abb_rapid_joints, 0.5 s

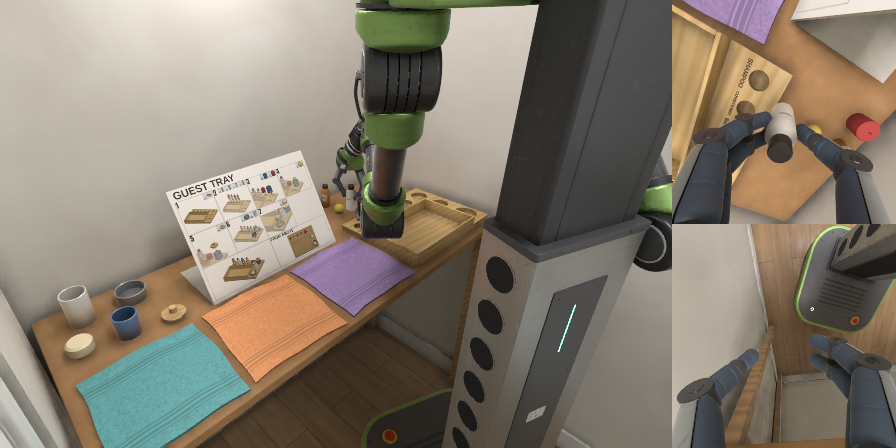R joints 9 -51 133 -38 -65 -108, 168 -297 -13, 0 0 -100, -34 94 0, 55, tips 0 -37 146, 12 36 147, -12 36 147. L joints -22 17 100 -36 -97 -124, 565 90 111, 0 -1 -100, 71 71 -1, 23, tips 0 19 145, 12 -22 146, -12 -21 147. Torso joints 638. Base. Camera -519 574 677, 81 -32 -50, -38 -93 -2
T_ROB_R: MoveAbsJ [8.9,-51.5,133.3,-38.1,-65.4,-107.7], vmax, fine, tool0;
T_ROB_R: g_MoveTo 55.2;
T_ROB_R: Set_thumb [0.0,-36.7,145.7];
T_ROB_R: Set_index [11.5,35.6,146.6];
T_ROB_R: Set_middle [-11.5,35.6,146.6];
T_ROB_L: MoveAbsJ [-22.4,17.4,99.7,-36.5,-97.5,-123.8], vmax, fine, tool0;
T_ROB_L: g_MoveTo 23.3;
T_ROB_L: Set_thumb [0.0,19.3,145.1];
T_ROB_L: Set_index [11.5,-21.6,146.1];
T_ROB_L: Set_middle [-11.5,-20.7,146.5];
Set_torso [637.8];
Set_base [0.0,0.0,0.0];

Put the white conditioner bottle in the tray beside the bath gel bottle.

T_ROB_R: Set_thumb [0.0,-37.0,145.7];
T_ROB_R: Set_index [11.5,35.6,146.2];
T_ROB_R: Set_middle [-11.5,35.6,146.2];
T_ROB_L: MoveAbsJ [-28.7,13.6,103.5,-32.4,-92.7,-131.0], vmax, fine, tool0;
T_ROB_L: g_MoveTo 8.4;
T_ROB_L: Set_thumb [0.0,10.0,142.1];
T_ROB_L: Set_index [11.5,-13.9,144.1];
T_ROB_L: Set_middle [-11.5,-12.0,143.7];
Set_base [0.0,0.1,0.0];
